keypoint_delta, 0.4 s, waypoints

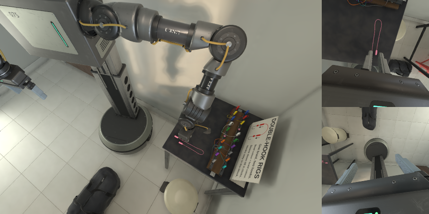R -532 500 355, 0 100 0, -97 0 25, 110. L 121 793 266, 10 99 -9, -56 -1 -83, 18. Base. Camera 1689, -2 87 49, 100 3 0

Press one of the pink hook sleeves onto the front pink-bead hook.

R500500500 L498531508409489557405489560 B500500500
